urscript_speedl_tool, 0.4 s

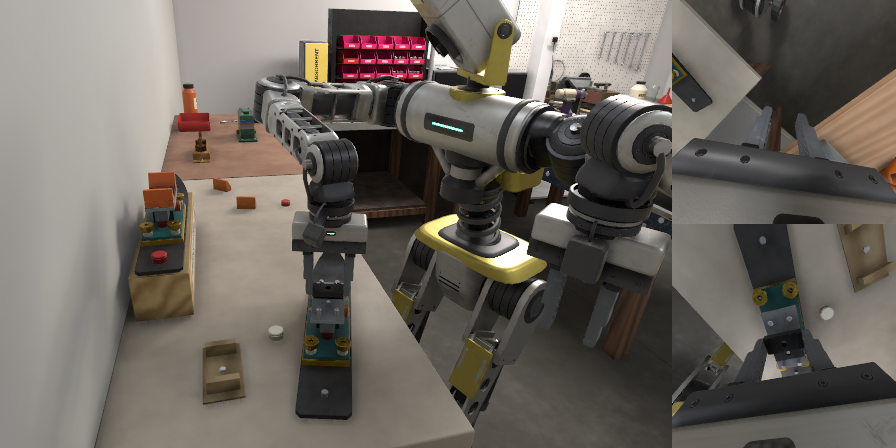R 1 402 623, 0 100 0, -100 0 2, 49. L 265 298 402, 0 100 1, 75 0 -66, 34. Base. Camera 514, 1 42 91, 100 -3 0

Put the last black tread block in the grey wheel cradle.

speedl(in_tool([-0.009, 0.000, 0.046, 0.00, 0.00, 0.00]), a=5) # right
rq_move(164) # right
speedl(in_tool([0.000, 0.000, 0.000, 0.00, 0.00, 0.00]), a=5) # left
rq_move(176) # left
set_base([0.000, 0.000, 0.000])
